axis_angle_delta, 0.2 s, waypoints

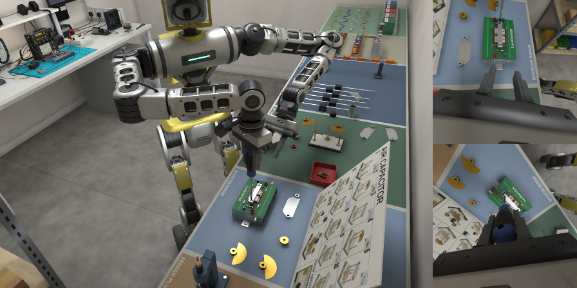R 465 13 213, 0 0 -100, -98 -20 0, 33. L 345 143 112, 36 -61 -71, -86 -52 0, 34. Base. Camera 1045 -276 772, -76 25 -60, 37 93 -7

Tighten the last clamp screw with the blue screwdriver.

right position: 0.1 0.0 -0.2; rotation: 0.00 0.00 -1.00 30.5; gripper: 2.3
left position: 0.0 0.0 0.0
base: 0.0 0.0 0.0
